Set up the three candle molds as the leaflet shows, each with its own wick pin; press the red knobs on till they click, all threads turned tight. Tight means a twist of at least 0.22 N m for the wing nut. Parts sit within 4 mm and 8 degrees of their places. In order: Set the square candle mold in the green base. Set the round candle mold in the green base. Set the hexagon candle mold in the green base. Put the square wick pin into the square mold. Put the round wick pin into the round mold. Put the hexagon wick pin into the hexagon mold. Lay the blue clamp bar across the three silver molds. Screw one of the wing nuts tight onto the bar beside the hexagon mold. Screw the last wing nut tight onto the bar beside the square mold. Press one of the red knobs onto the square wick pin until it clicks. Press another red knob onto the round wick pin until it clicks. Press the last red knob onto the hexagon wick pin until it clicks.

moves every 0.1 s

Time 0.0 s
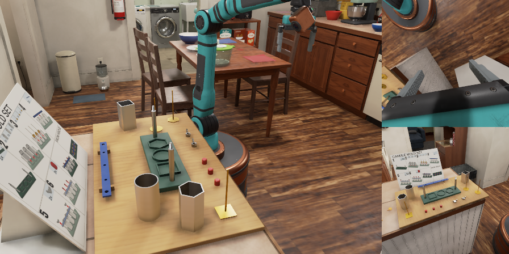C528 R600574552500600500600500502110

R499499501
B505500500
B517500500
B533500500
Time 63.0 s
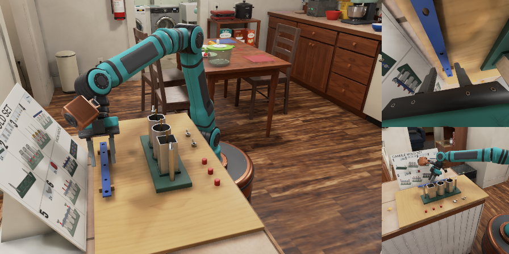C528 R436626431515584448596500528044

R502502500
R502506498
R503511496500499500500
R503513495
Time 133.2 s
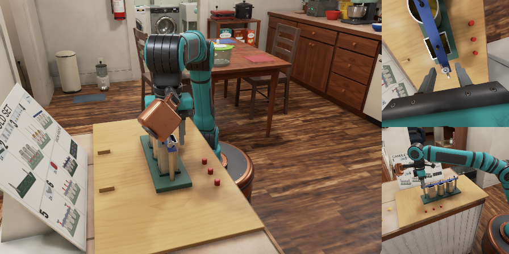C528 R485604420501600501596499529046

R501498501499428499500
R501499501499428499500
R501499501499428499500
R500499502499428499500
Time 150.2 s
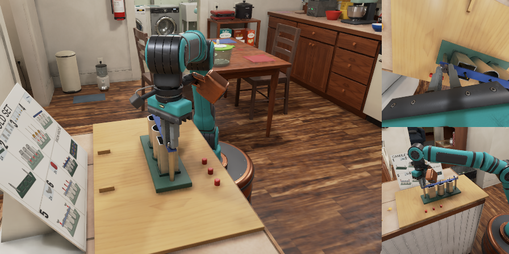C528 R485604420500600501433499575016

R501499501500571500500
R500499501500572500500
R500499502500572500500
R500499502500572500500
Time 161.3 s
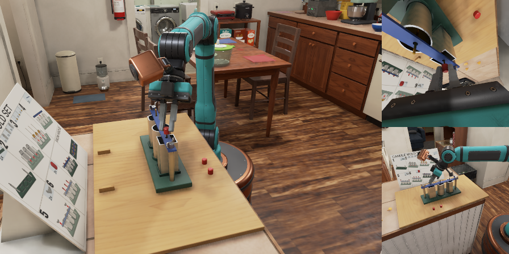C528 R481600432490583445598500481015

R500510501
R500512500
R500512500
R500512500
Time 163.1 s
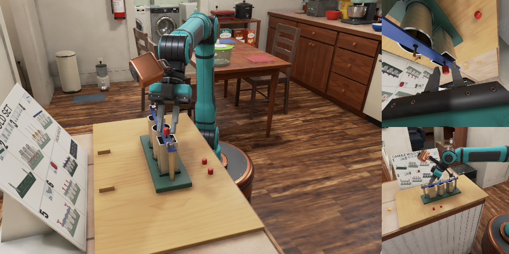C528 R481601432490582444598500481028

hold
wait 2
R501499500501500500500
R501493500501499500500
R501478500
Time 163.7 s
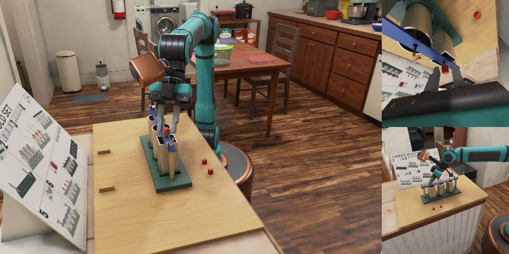C528 R481601432490583445598500481028

R505466501501498500503
R514465502501497500500
R526479503501496500500
R539502504501495500500
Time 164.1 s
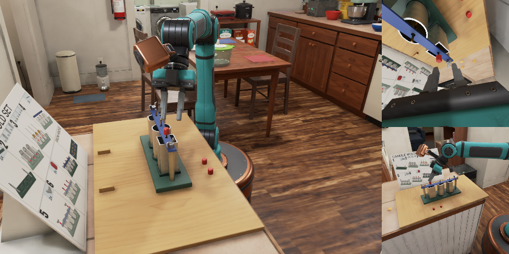C528 R486592432492584446599500485031

R547522506501495500504
R548538506500495500500
R546548506500495500500
R542553506500495500500
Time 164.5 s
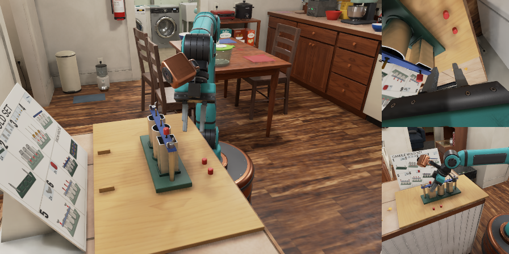C528 R501604434494584446600500490035

R538556505501495500500
R532557504501495500500
R523553504501496499500
R515543503501496499500
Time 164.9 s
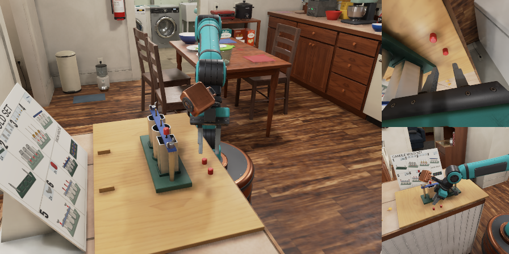C528 R511622435497584446600501495035

R507529503
R503516502
hold
R500501501
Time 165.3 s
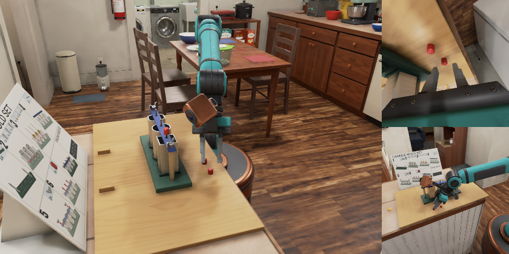C528 R512628435498585447600500497035

hold
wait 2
R500502500
R500506498
R500511496
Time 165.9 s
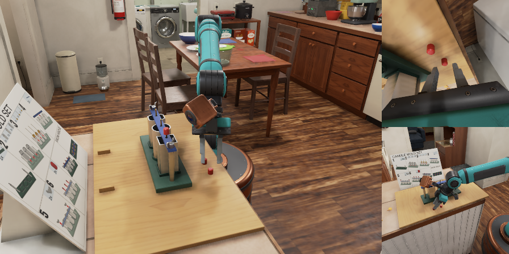C528 R512629435498585447600500497035

R499513495
R499513496
R499510497
hold
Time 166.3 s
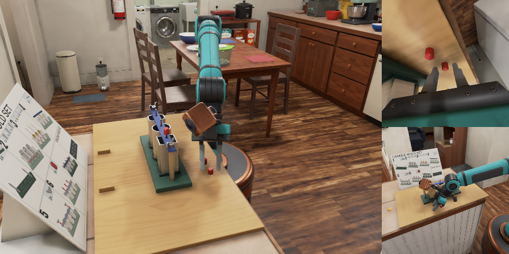C528 R512634433498585447600500497035

hold
hold
R501499501500500500465
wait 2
R500499501
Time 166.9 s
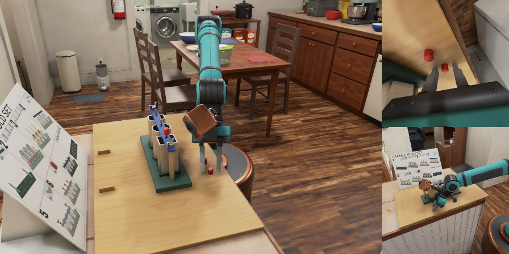C528 R512634433498585447600500497035

hold
hold
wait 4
R500495501
R499489501
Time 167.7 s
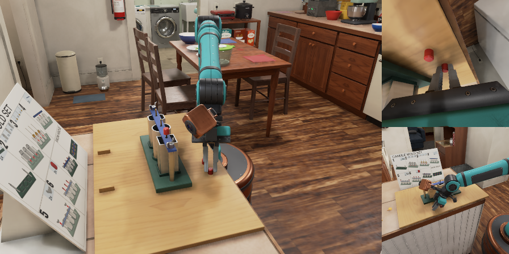C528 R512634433498585447600500497015

R495476504499502500500
R488463507499504500500
R478451512500506500500
R468445516500507500500
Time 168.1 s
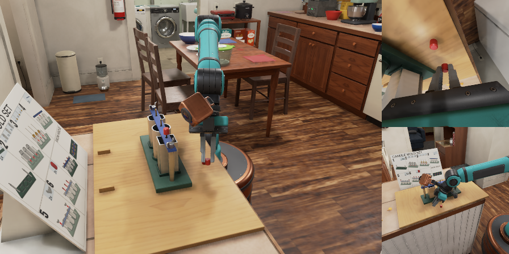C528 R509625435497584446600500494015

R461443519500507500500
R456444522500508501500
R452448525500508501500
R449454526500508501500
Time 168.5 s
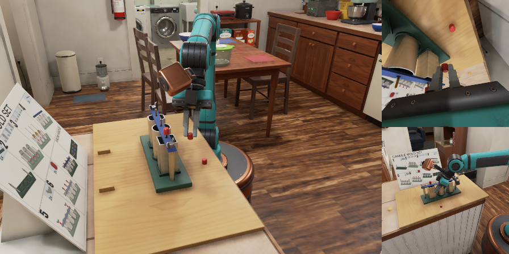C528 R495607441492584447599500485015

R448463526500507500500
R450471525500507500500
R461481520
R475490514501504501500
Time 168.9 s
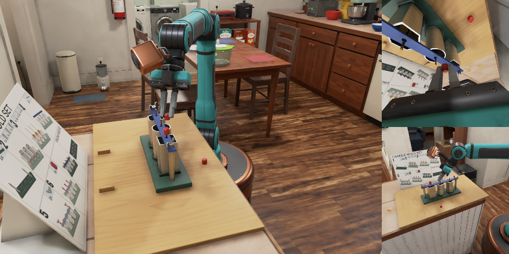C528 R479596449489584447598499478015

R488497508
hold
R499499502
hold
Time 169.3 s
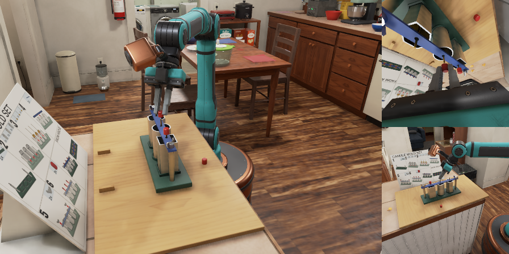C528 R476596450487585448597500476015

hold
hold
R501501500
R500503500
R500505500
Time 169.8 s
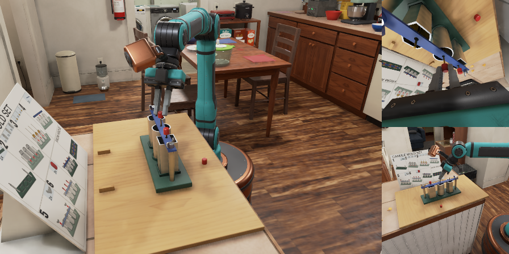C528 R476597450487585449597500476015

R500506501
R501506501
R501506501
R501506501
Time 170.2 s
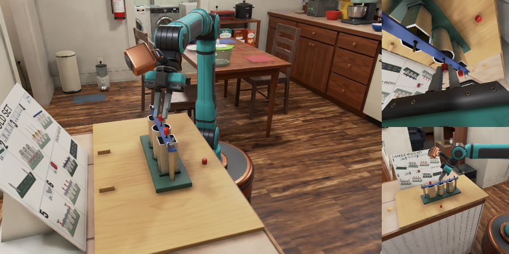C528 R476599450487585448597500476015

R500506501
R500506501
R501506501
R501509501
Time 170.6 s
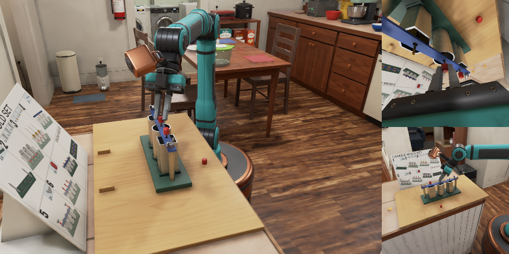C528 R476600450487584448597500476015

R500511501
R500512500
hold
hold
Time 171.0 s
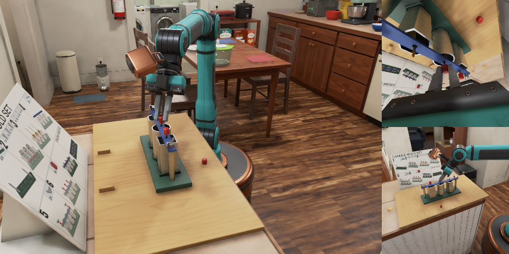C528 R476601450487584447597500476015

R500499501500500500500
R500498501
hold
hold
R500498501500500500500
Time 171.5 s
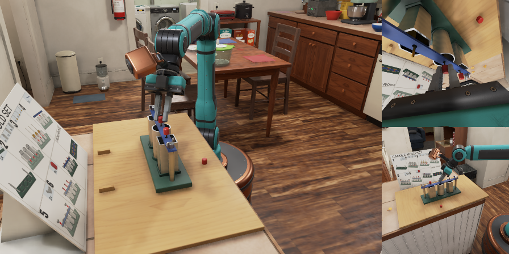C528 R476601450487584447597500476015

hold
R500498501501500500513
hold
R501498501
hold
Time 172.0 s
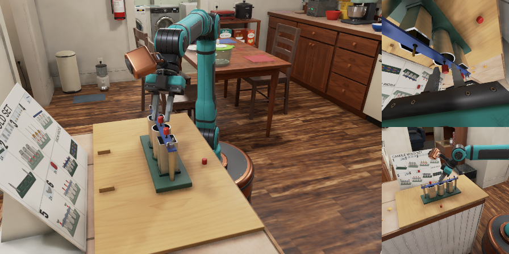C528 R476601450487585448597500476028

R501498501
R500494501
R501488501
R503478500500499500500
R508471500500499500503
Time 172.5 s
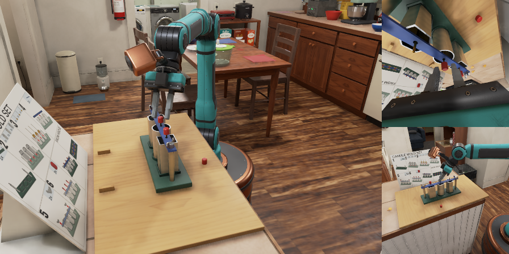C528 R476598450487585448597500476028

R520475500501498500500
R534486499501498499500
R546504498501497499500
R551519498501497499504
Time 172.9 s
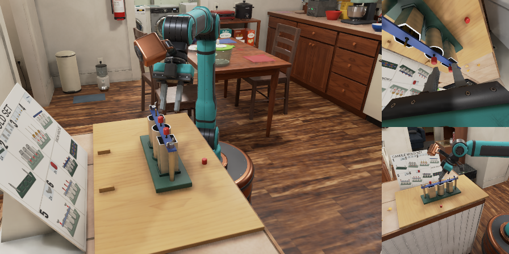C528 R485593449489585449598500478031

R551533498501497500500
R548542499500497500500
R543548499500497500500
R538551500501497499500
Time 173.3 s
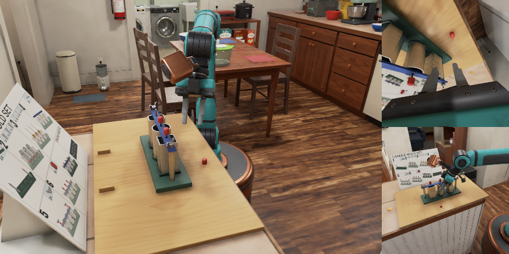C528 R500605449490585449598501482035

R529553500501497499500
R520553501501497499500
R511545502
R505533502500498500500
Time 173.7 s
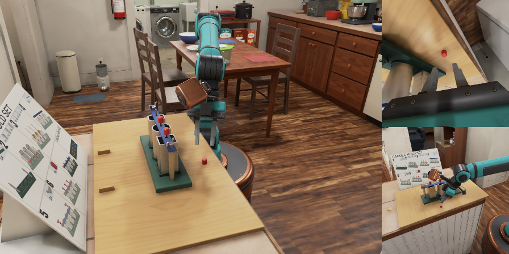C528 R508623448492586450599500485035

R501519502
hold
hold
hold
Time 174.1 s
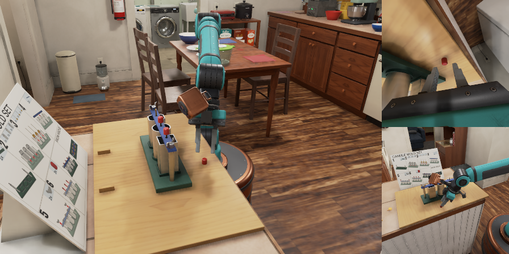C528 R509628449493586450599500486035

hold
hold
hold
R500498500
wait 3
R499502500
R499506499
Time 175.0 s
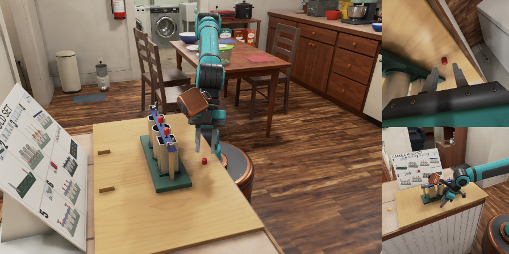C528 R509628448493586450599500486035

R499512497
R499515496
R499515496
R499512497
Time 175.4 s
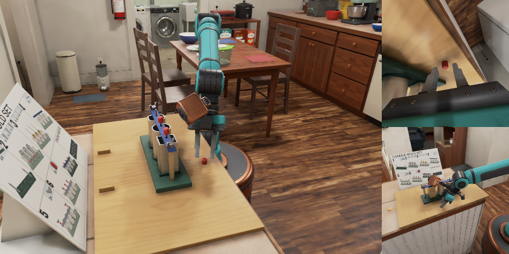C528 R508632447493586450599500486035

R500507498
R500503500
hold
R500499501499500499465
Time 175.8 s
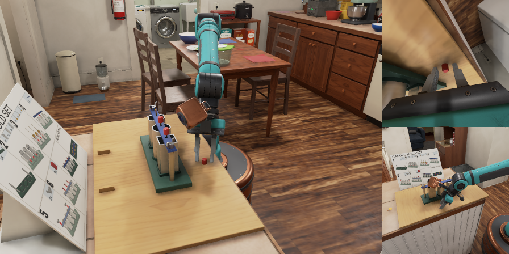C528 R508634446493586450599500486035

hold
hold
R500499501500500500500
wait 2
R501495501
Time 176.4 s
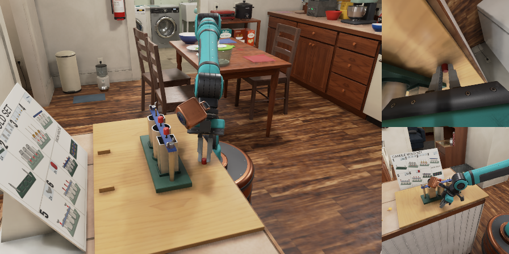C528 R508634446493586449599500486015

R500491501
R497480503
R491469506500502500500
R482459511500503500500
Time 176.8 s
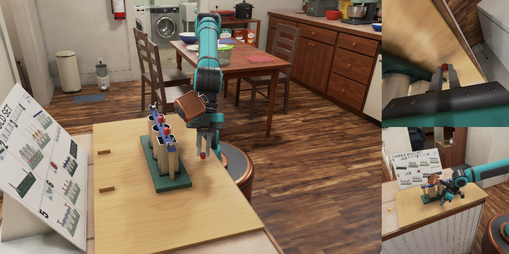C528 R506628447493586449599499485015

R474453516500504500500
R467450520500505500500
R463450523500505500500
R460452524500505500500
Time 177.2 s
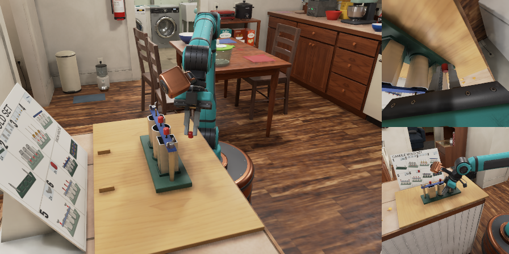C528 R496613453491586450598499480015

R458455525500505500500
R455461527500505500500
R453466529500505500500
R453474529500505501500
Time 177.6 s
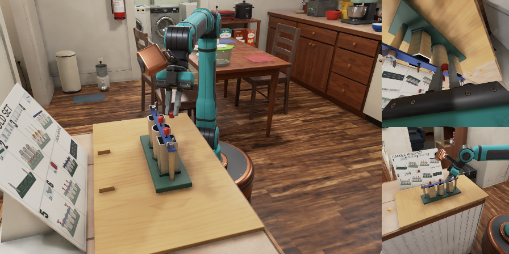C528 R481600461488586450597498475015

R456478527500505501500
R467486521
R479493514
R490498507
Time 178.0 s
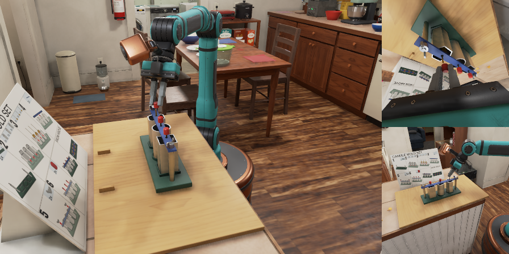C528 R471596468486586451596499471015

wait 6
R501499501
hold
hold
R501500501
R501501501
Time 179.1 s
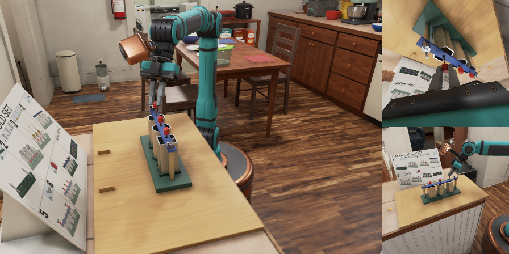C528 R470596468486586451596499471015

R502503501
R502504501
R501505501
R501506501
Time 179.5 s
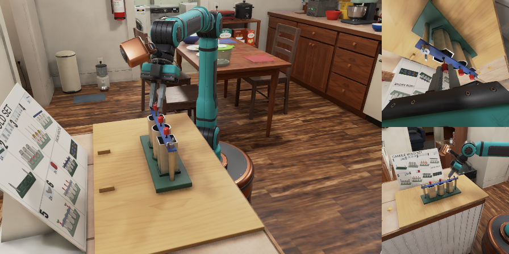C528 R470598468486586451596499471015

R500506501
R501506501
R501506501
R501507501
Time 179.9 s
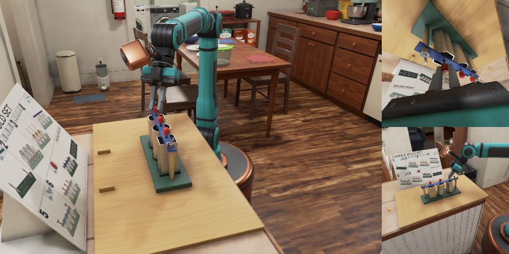C528 R470600468486586451596499471015

R501507502
R500510501
R500512501
R500512500
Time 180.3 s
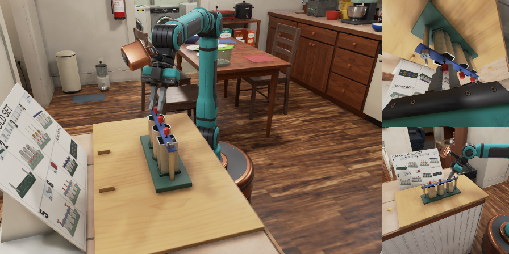C528 R470601468485585449596499471016

R500512500
hold
hold
hold
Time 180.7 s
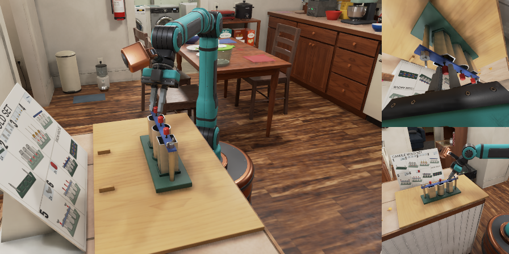C528 R470602468485585450596499471015

hold
R500499501500500500500
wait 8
R501499501500500500513
hold
hold
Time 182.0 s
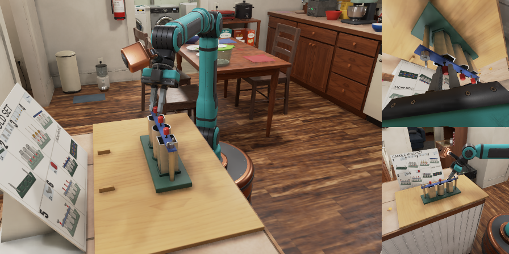C528 R470602468485585450596499471015

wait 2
R500498501
hold
R501499501501500500500
R502495503501500499507
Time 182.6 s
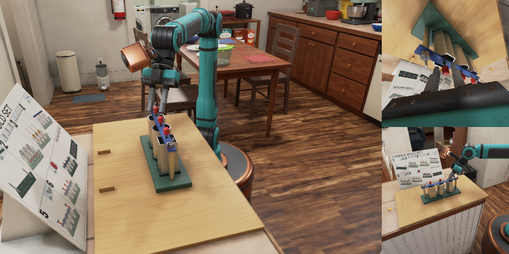C528 R470602468485586450596499471028

R503484507
R505471514501501499514
R507460521500501500500
R509456527500500500504
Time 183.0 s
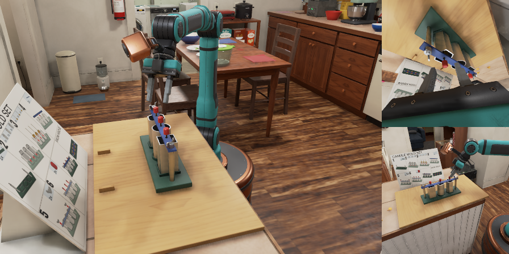C528 R472593472486586451595499470049

R510455530
R509459529
R507467523
R505478516
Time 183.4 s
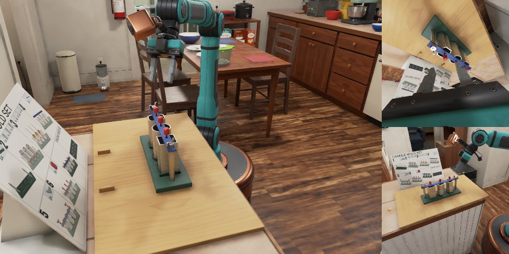C528 R475581481486586451596499471049

R503488509
hold
R501497502
hold
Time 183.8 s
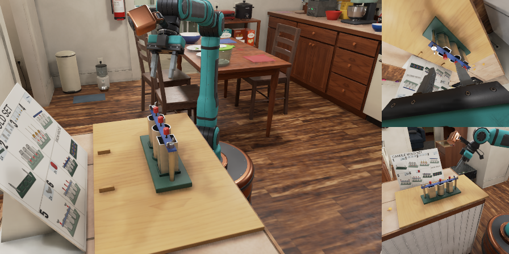C528 R475579482486586451596499471049

hold
hold
hold
hold
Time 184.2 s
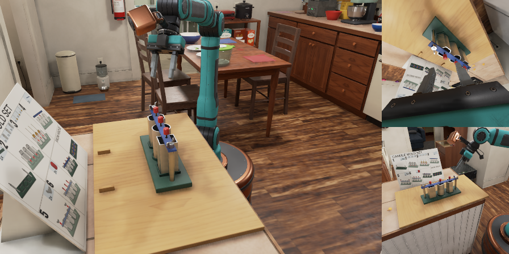C528 R475579482486586451596499471049

hold
hold
hold
hold
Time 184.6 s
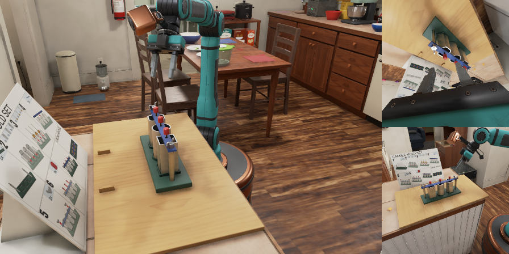C528 R475579482486586451596499471049

done
